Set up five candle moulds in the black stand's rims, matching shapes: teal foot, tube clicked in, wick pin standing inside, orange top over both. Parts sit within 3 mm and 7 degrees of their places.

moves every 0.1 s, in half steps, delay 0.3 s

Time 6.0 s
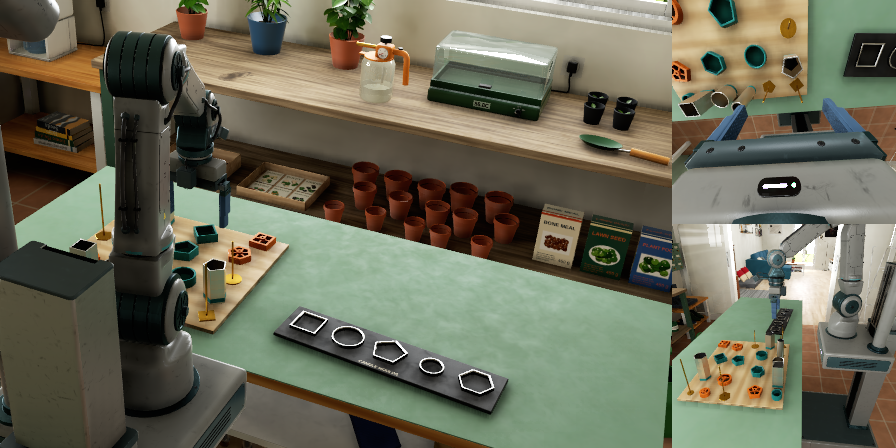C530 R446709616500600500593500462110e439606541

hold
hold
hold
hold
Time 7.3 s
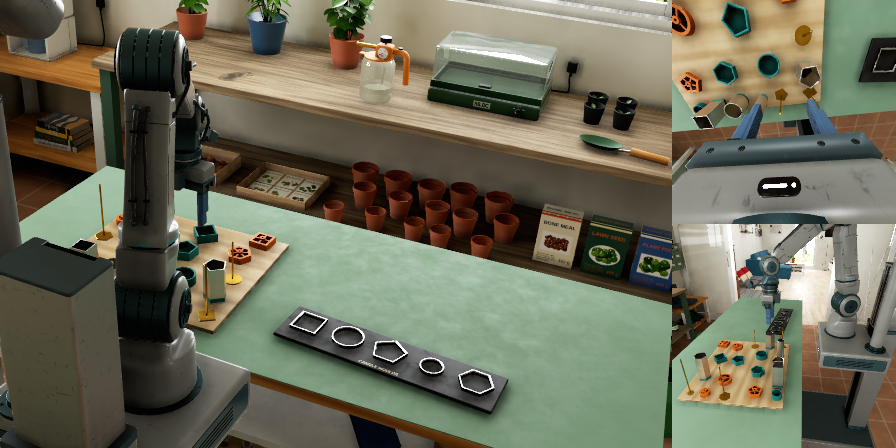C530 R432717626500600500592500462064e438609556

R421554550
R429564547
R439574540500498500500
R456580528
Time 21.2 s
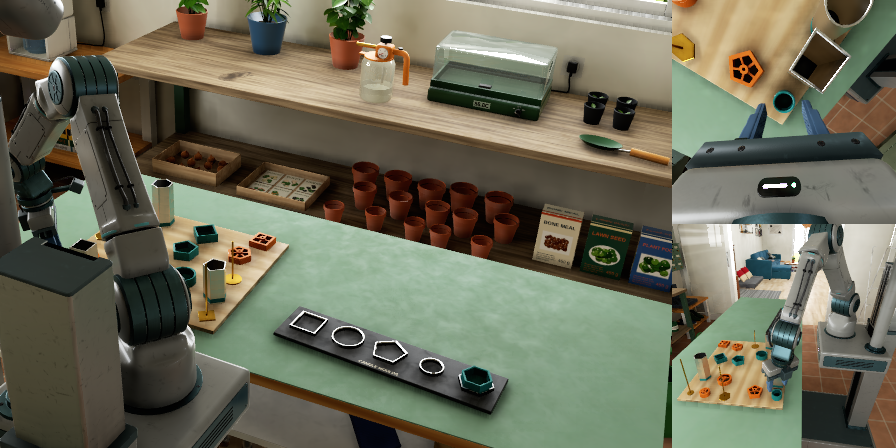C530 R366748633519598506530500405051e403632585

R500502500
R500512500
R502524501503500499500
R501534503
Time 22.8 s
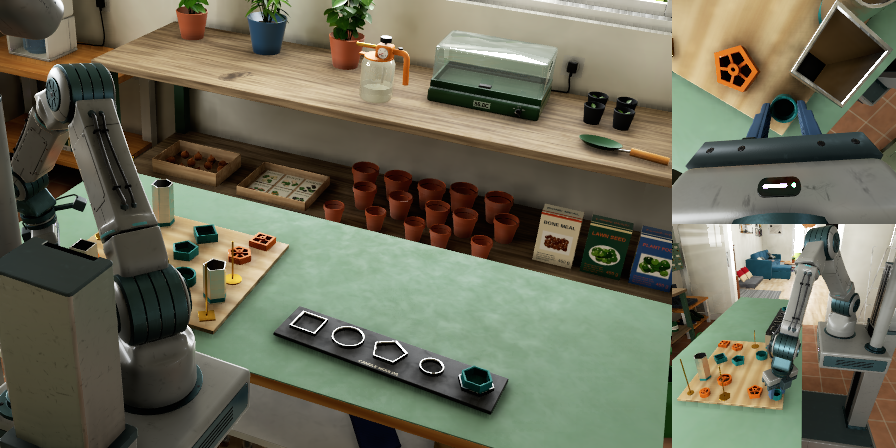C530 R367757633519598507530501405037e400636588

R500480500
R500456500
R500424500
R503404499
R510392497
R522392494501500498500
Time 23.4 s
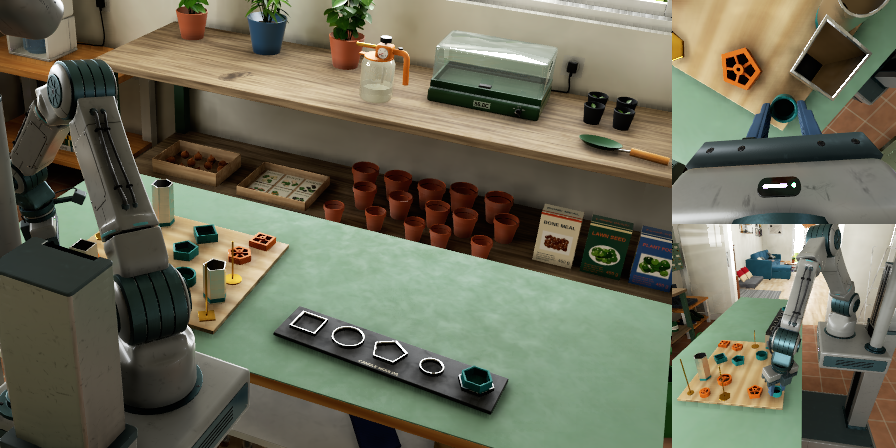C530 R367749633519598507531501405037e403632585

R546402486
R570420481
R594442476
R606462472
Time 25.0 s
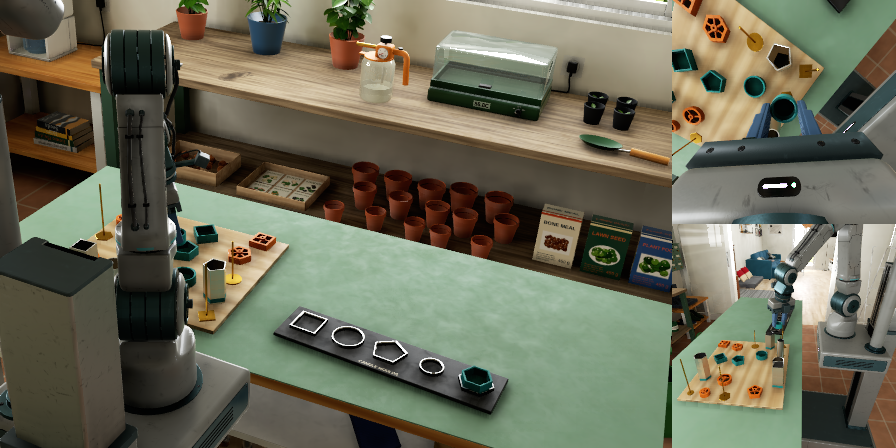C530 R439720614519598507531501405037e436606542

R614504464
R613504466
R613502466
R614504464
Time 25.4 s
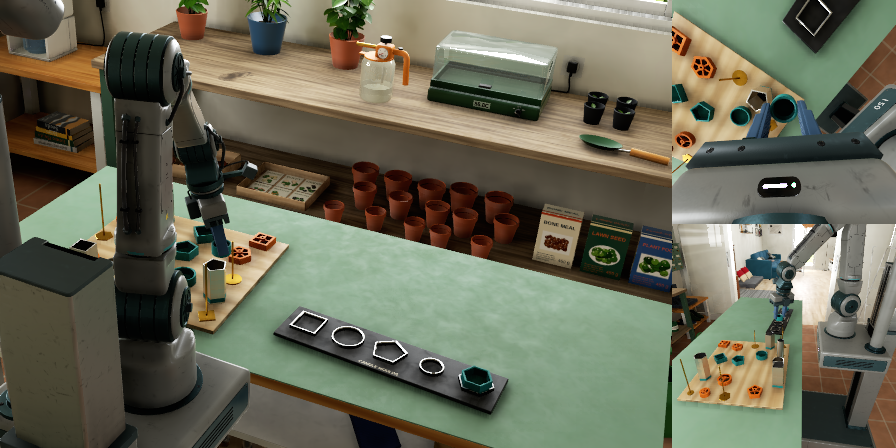C530 R462721606519598507531501405037e439605537

R615504462
R614504464
R614504464
R614504464
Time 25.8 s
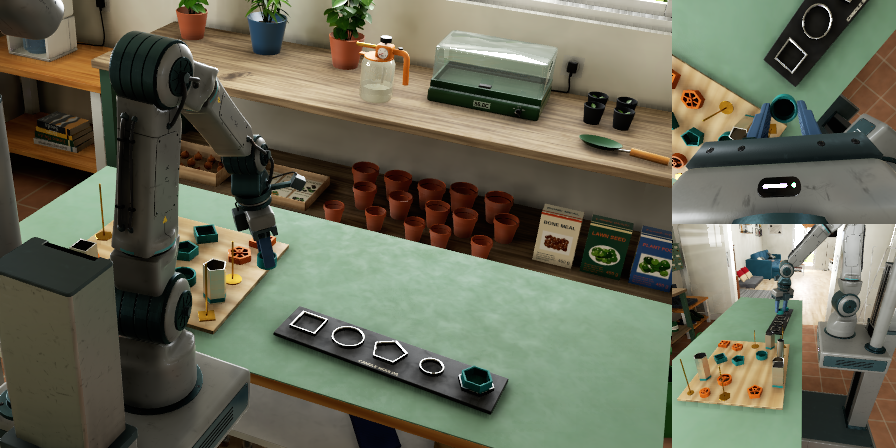C530 R486722599519598507531501405037e442605538

R615504462
R613504462
R613504462
R613506462
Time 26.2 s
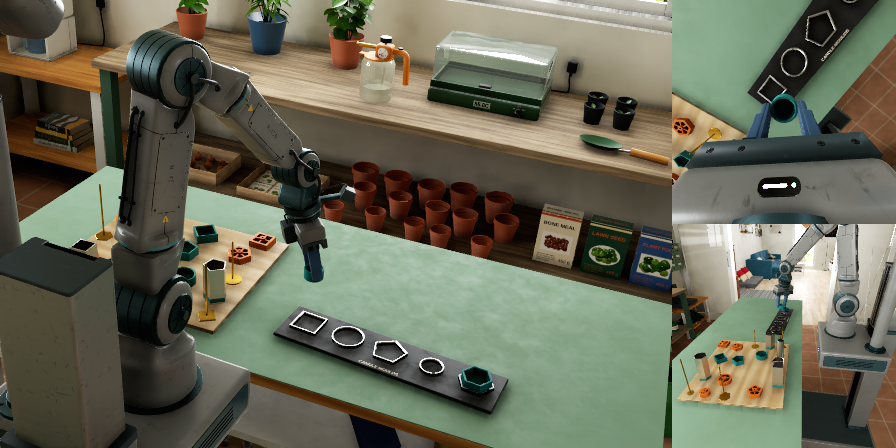C530 R509722592519598507531501405037e449607544

R613512462
R611518461
R609528460
R604538462
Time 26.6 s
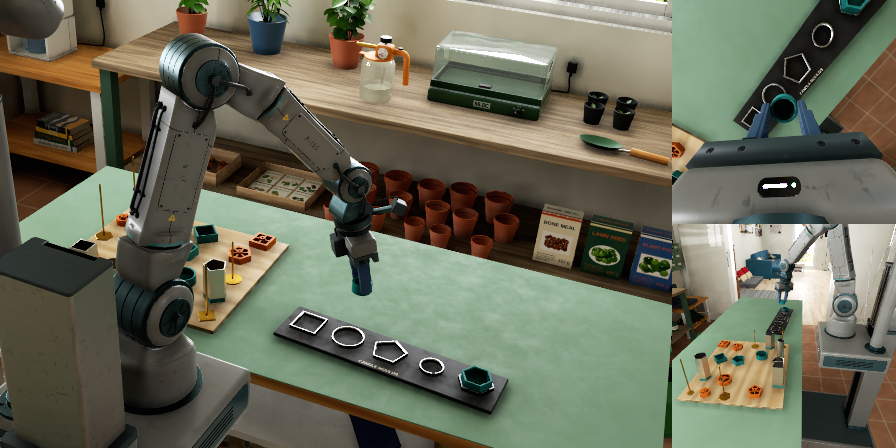C530 R532724584519598507531501405037e460610551

R595558467499500497500
R583574471
R558588478
R538590485
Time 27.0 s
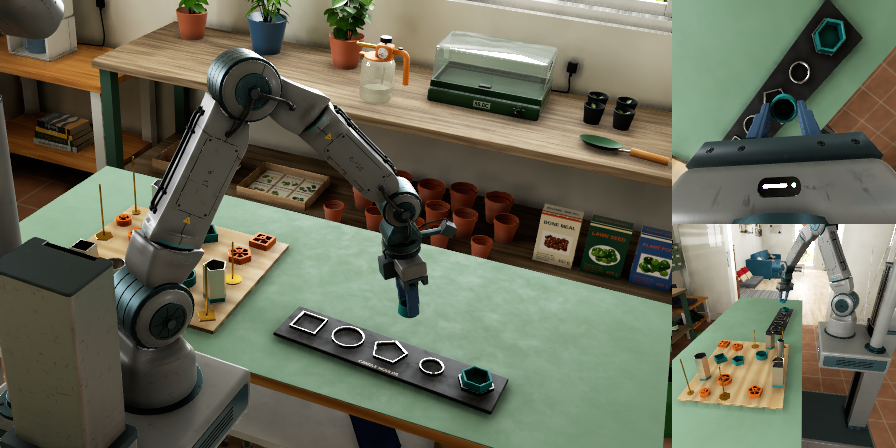C530 R554732576519598507531500405037e477618556

R517574494
R505550498500500500500
R500524500
hold
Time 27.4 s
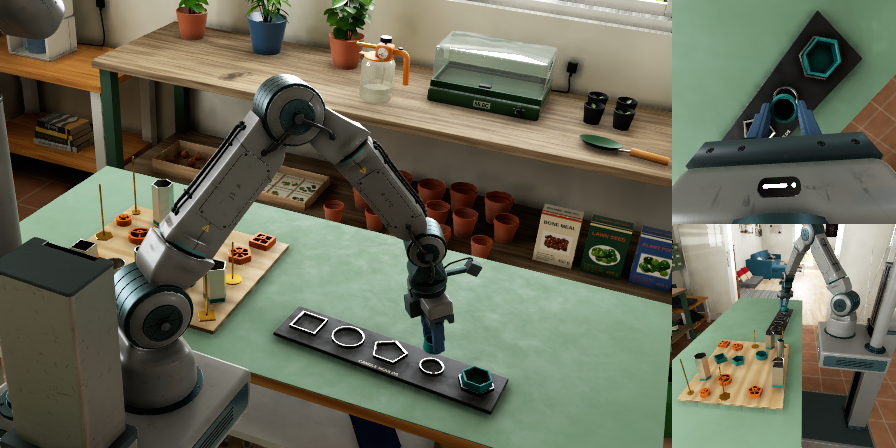C530 R563749573520598506531500405037e492628558

hold
hold
hold
R498504499
R496508498
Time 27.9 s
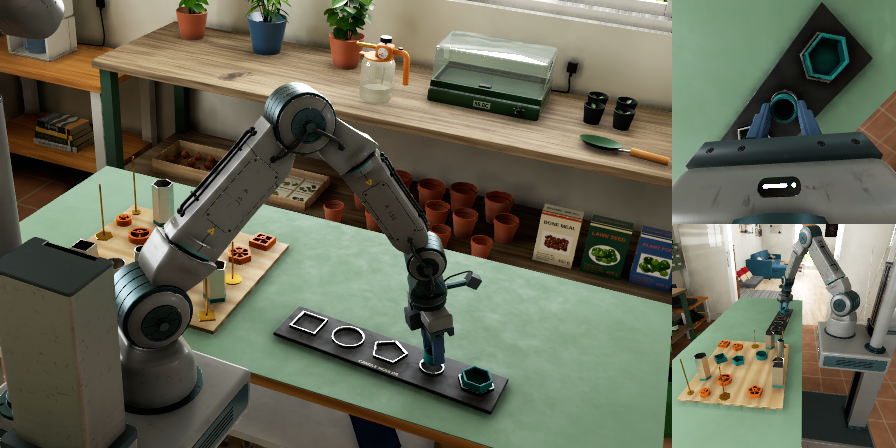C530 R563752573520598506531500405037e494629559

R496510498
R498510499
R500510500
R501510498
R501508498
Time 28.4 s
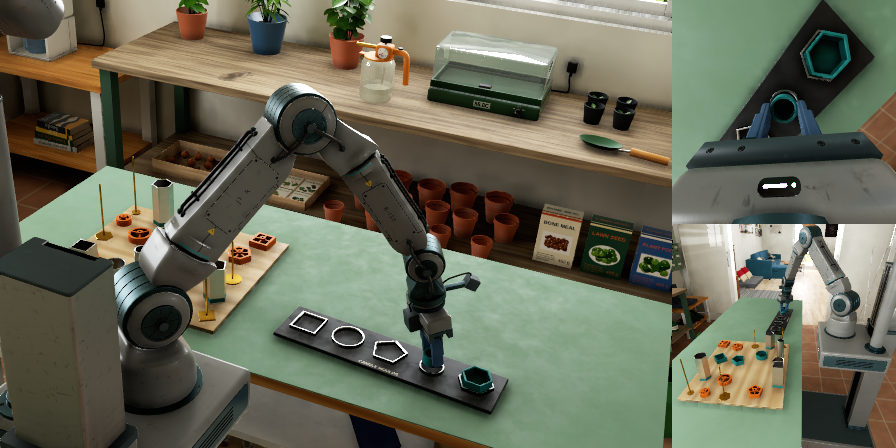C530 R562754573520598506531500405037e494630559

R500508500
R500510500
R500510500
hold
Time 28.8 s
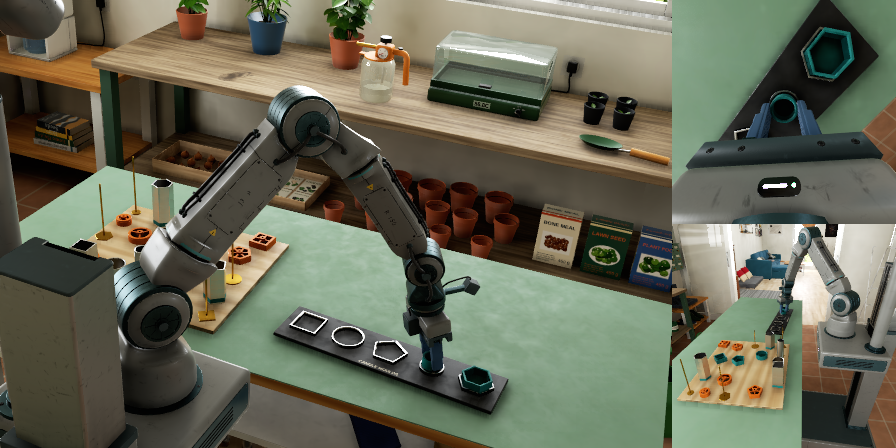C530 R563756573520598506531500405037e496631559

hold
hold
R500500500500500500510
R500498500
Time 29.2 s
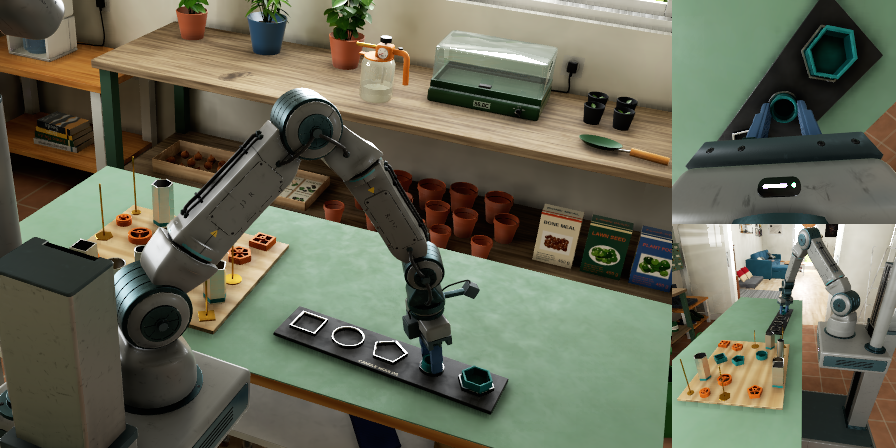C530 R563757573520598506531500405037e496632559

hold
hold
hold
hold
hold
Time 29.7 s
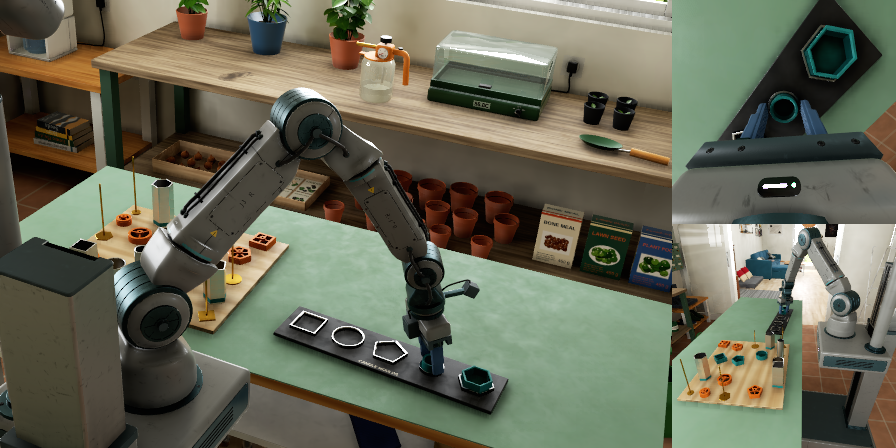C530 R563757573520598506531500405047e496631559

R497480501
R495460502500500500521
R482442512
R467438523
R441444543499498502500
R420458554498496504500
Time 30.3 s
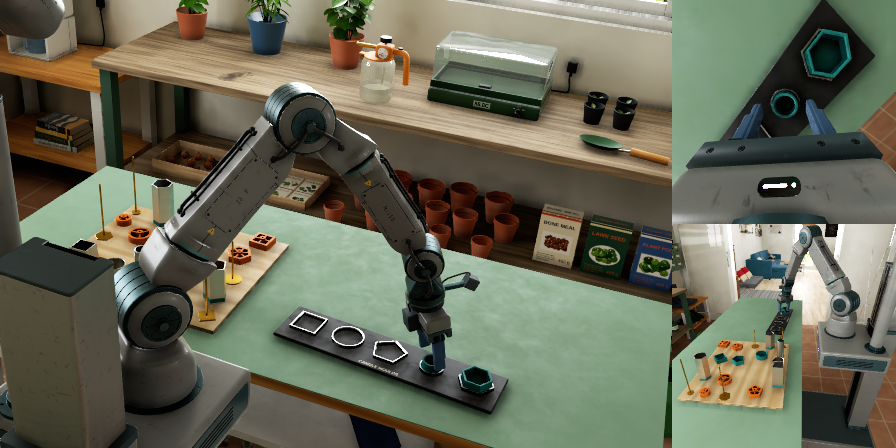C530 R561750573520598506531500405068e491628559

R408472562498496506500
R405482565498496506500
R404486567498496506500
R403488569498496504500
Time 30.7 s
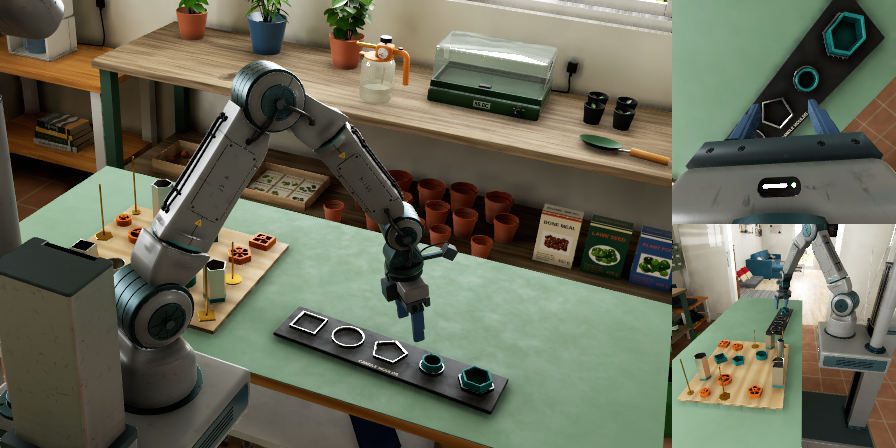C530 R546741583518598506532500405068e478620561

R403486569498496504500
R402488566498496506500
R402486566498496506500
R402488566498496506500
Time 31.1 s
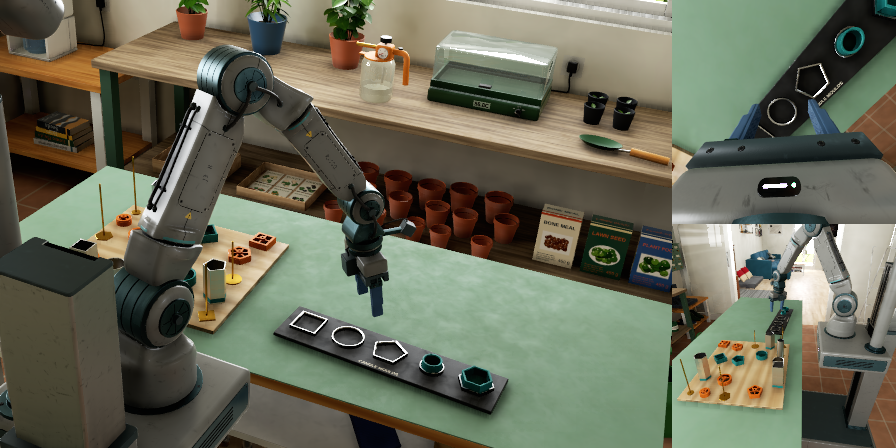C530 R526738597515599505535500406068e465616565

R404486567500496504500
R404488567500496504500
R404488567498496506500
R403486569498496506500
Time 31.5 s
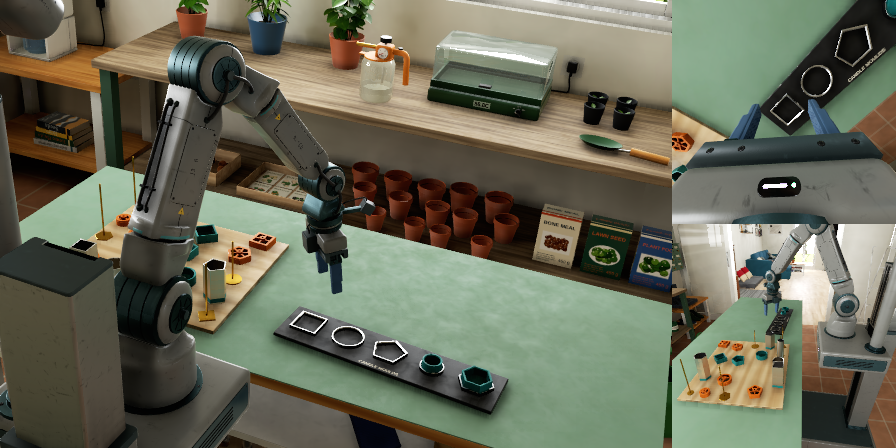C530 R506735611512599504538500407068e454614566

R403486569498496506500
R402486566498496504500
R402488566498496504500
R404488567500496504500
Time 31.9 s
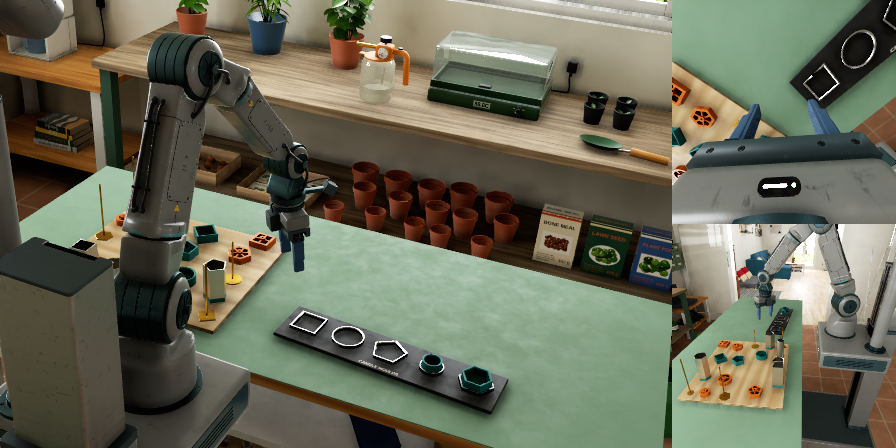C530 R486733624508600503540500408068e446614569

R404488567500496506500
R404488567498496506500
R402490566498496506500
R401496568498496504500
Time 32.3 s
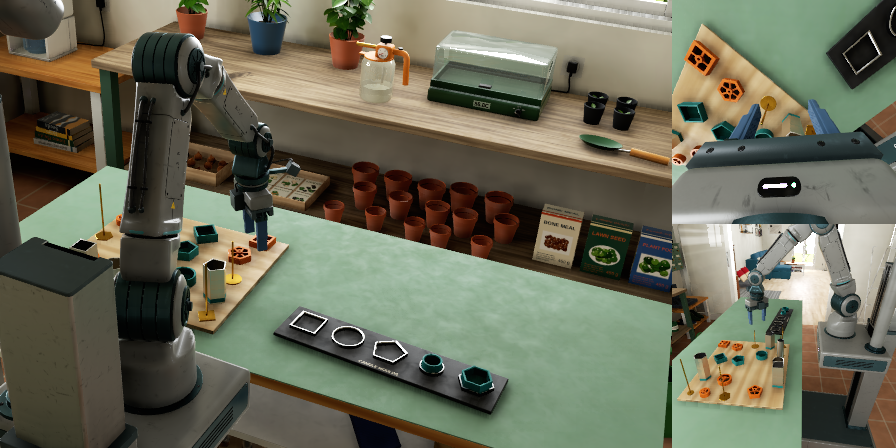C530 R466730638505600503543500410068e440616573

R404504567498496504500
R405516565498496504500
R413536560498496504500
R425554552500496504500
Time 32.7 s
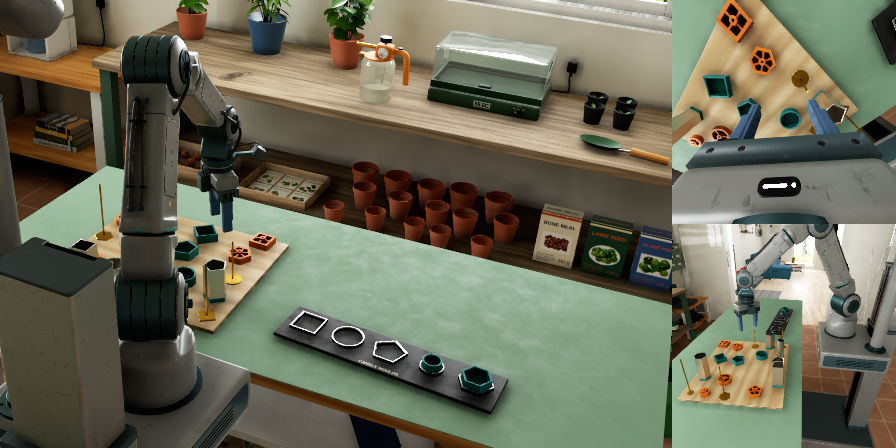C530 R446729652503600501545500411068e433620580

R448572537
R467580523501498503500
R485570509
R497550503
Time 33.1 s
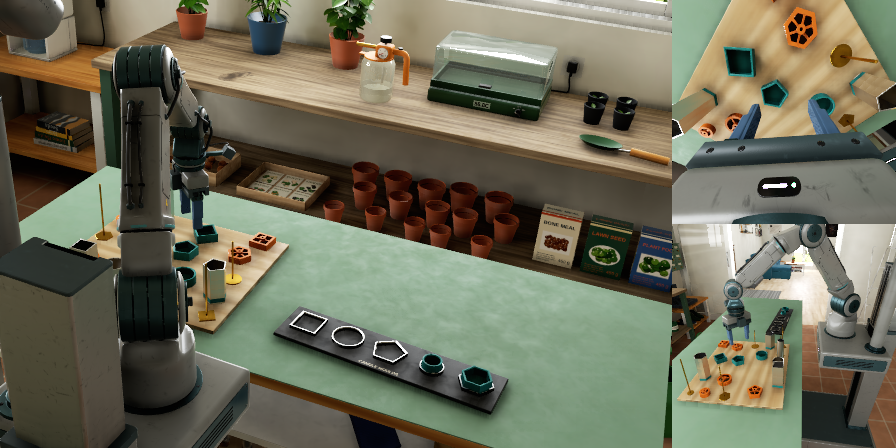C530 R431739662500600500547500412068e427629591

R502524501
hold
R500500500500500500500
hold
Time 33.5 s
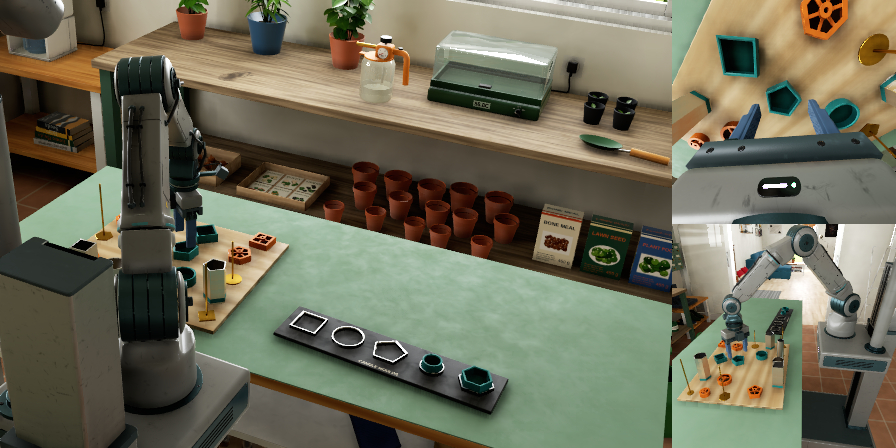C530 R429750664500600500548500412068e426634596

R501502498
R499510497
R500520496
R499528497
R501530498
R500524500
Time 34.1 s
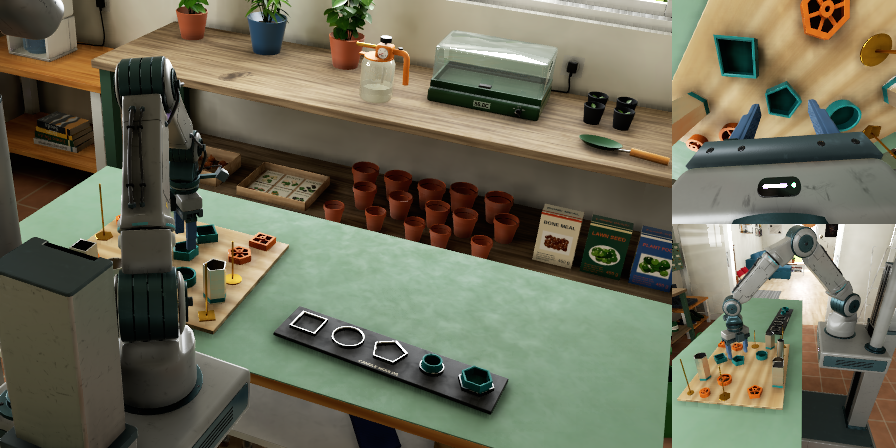C530 R429751663500600500548500412068e426635597

R501518498
R500510500
R500504500500500500460
R500498500500500500460
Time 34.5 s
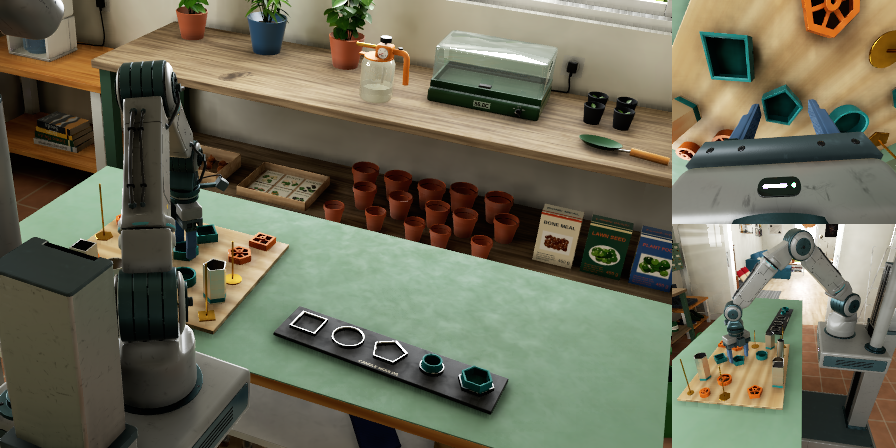C530 R429757663500600500548500412068e426638600

R500498500500500500460
R500498500500500500490
R500498500500500500490
R500500500500500500490
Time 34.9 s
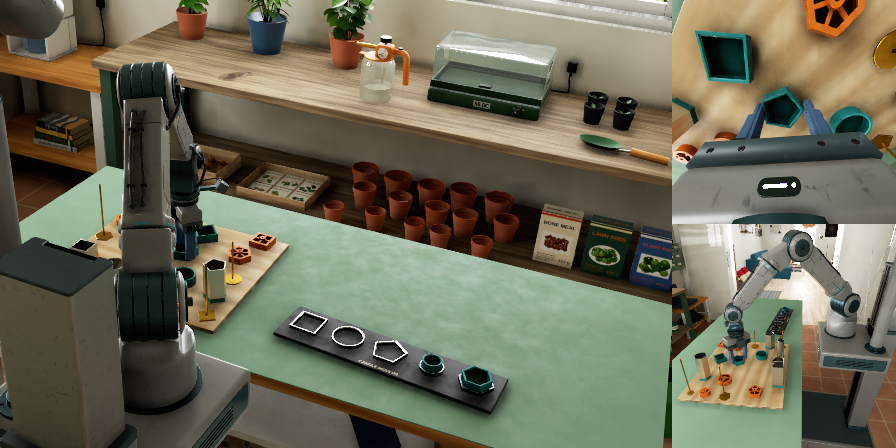C530 R429758663500600500548500412056e426638600

hold
R500500500
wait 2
R501482498
R503460499
R509432495
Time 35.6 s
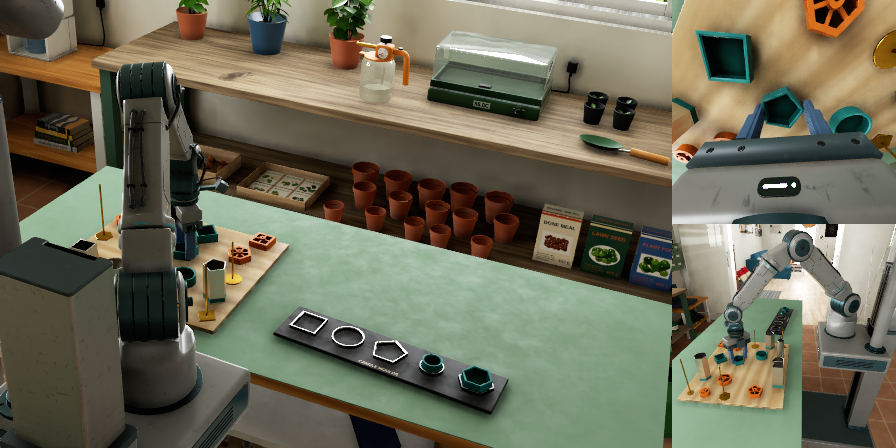C530 R429758663500600500548500412056e426638600

R516414487
R531408476500502500500
R548414466500504500500
R566430454500506500500
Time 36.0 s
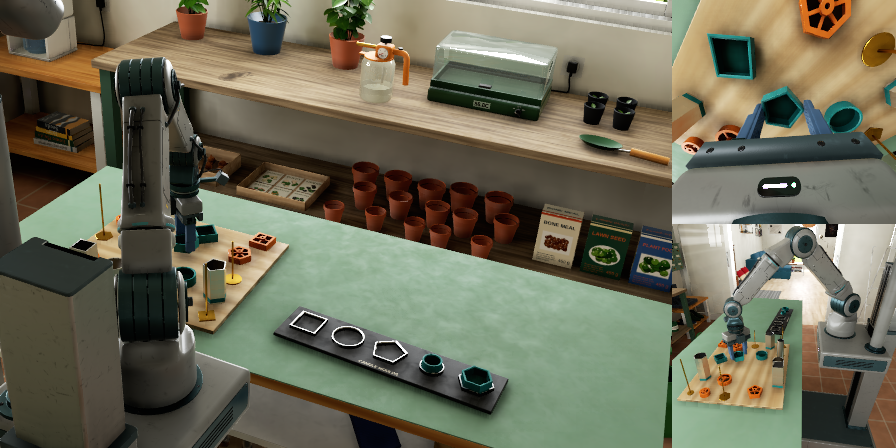C530 R430748662500600500548500412056e427631594

R576446445499508502500
R586464438497508501500
R591476435498508499500
R594488434498508499500
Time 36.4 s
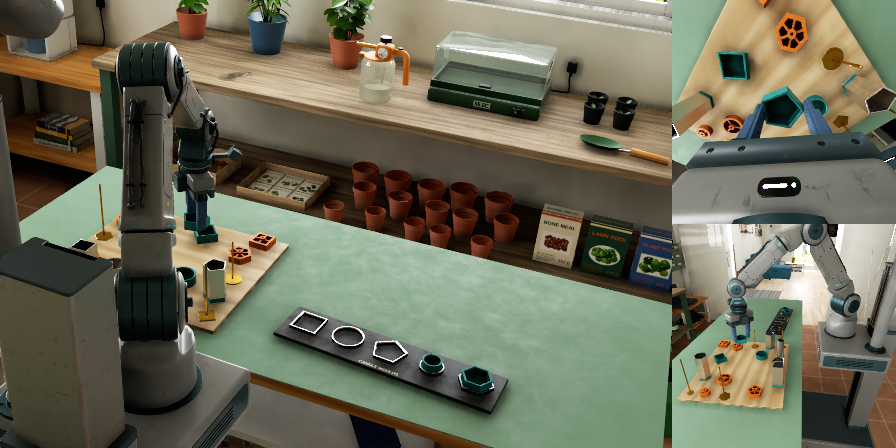C530 R440732655500600501545501411056e433621581

R592496434500508500500
R594504432500508500500
R592510434500508500500
R592512434498506499500
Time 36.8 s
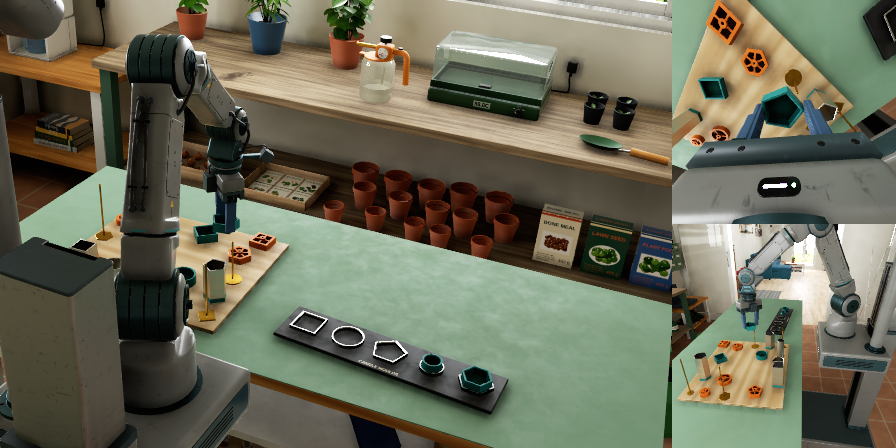C530 R459727641499600500540500408056e440616573

R592514434498506499500
R592516434501508498500
R592516434501508498500
R592514432498508499500
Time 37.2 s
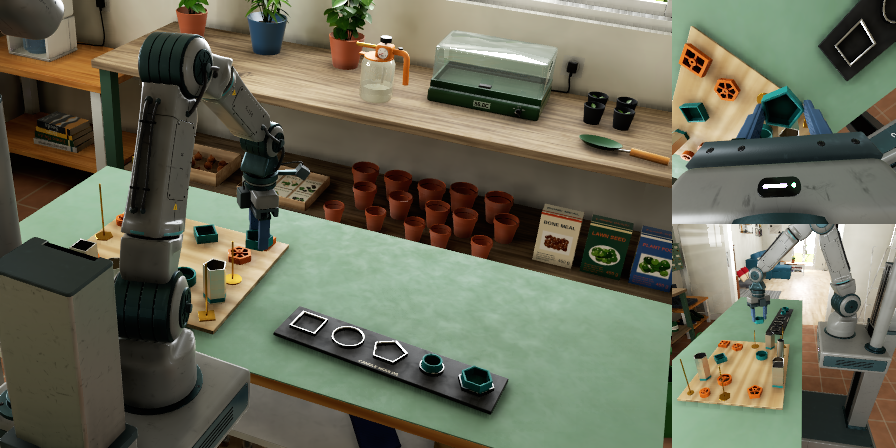C530 R478729628499600500535500406056e447614569

R594514434498508499500
R594516434500508500500
R592516434500508500500
R592516434500508500500
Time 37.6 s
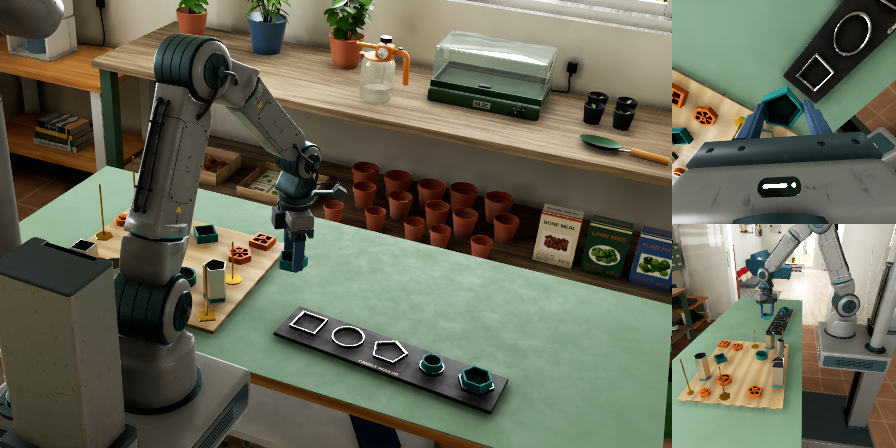C530 R497733614499600500530500405056e454615567

R592516434501508498500
R592516434501508498500
R592516434498508499500
R590524437498508499500
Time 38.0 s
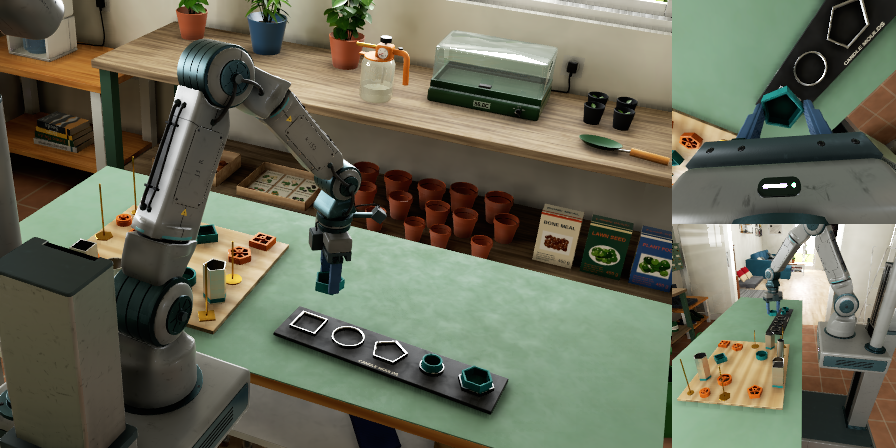C530 R516736601499600500524500403056e464617566

R584536441500506500500
R564550453501504498500
R546560467501504498500
R522554483
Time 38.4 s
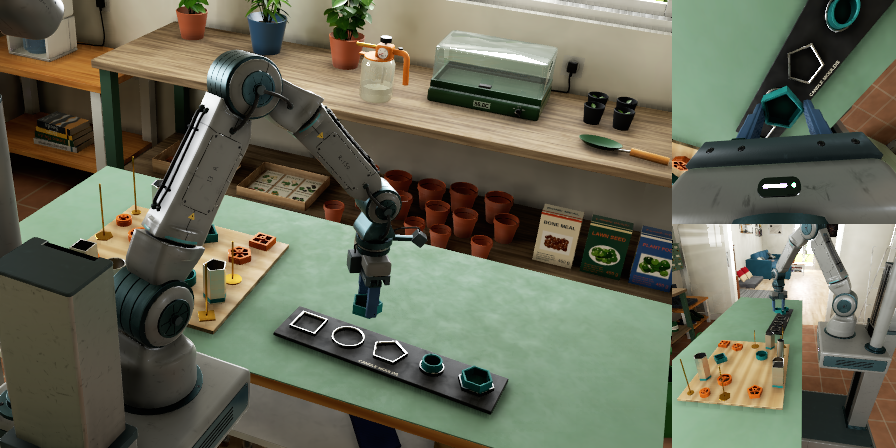C530 R534740588499600500519500402056e477622566

R509542495
R500522500
hold
R500500500
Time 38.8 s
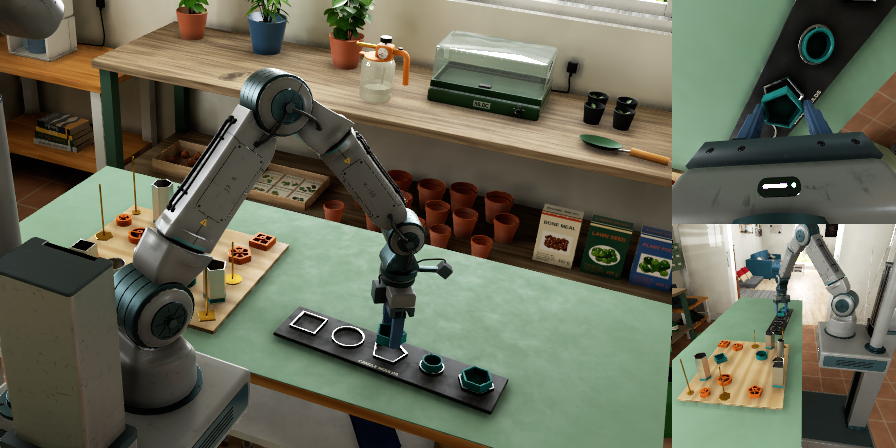C530 R543751582500600500517500401056e486628568

hold
hold
R500504500498500499500
R500508500
R499510502
